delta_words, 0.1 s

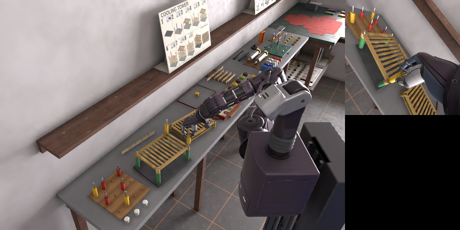R 82 919 1036, 0 100 0, -96 0 28, 11, tips 13 28 105, 20 51 105, 5 52 105, -9 36 47, -18 35 43. Base. Camera 1090, 0 61 79, 100 -1 0

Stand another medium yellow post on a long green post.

R left 2 near 1 close 11t501513496i499494498m500493497r500499500l500500500
